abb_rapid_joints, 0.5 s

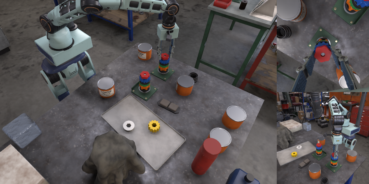R joints -9 56 52 64 -42 77 -92, 547 350 141, 0 1 -100, -54 -84 -1, 49. Torso joints 434. Base. Camera 1063 -385 851, -46 46 -76, 71 70 -1
MoveAbsJ [-9.0,55.9,51.7,64.4,-41.6,76.9,-91.7], vmax, fine, tool0;
g_MoveTo 48.6;
Set_torso [433.9];
Set_base [0.0,0.0,0.0];

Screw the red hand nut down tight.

MoveAbsJ [-11.1,54.3,47.0,64.2,-37.7,75.5,-69.9], vmax, fine, tool0;
g_MoveTo 39.5;
Set_base [-0.1,0.0,0.0];
